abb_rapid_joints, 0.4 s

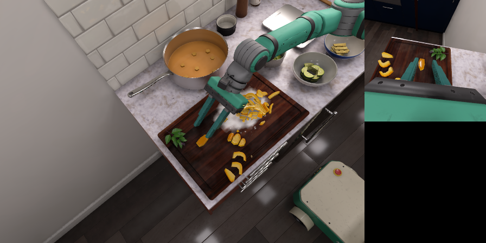R joints 17 72 -81 107 -102 59 -5, 523 481 83, -2 70 -71, 100 3 0, 47. Camera 262 646 784, 42 -16 -89, -62 -77 -15
MoveAbsJ [17.3,71.8,-81.3,107.4,-101.6,59.0,-5.3], vmax, fine, tool0;
g_MoveTo 47.3;

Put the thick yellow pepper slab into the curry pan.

MoveAbsJ [17.0,70.6,-82.4,107.3,-102.1,58.3,-6.4], vmax, fine, tool0;
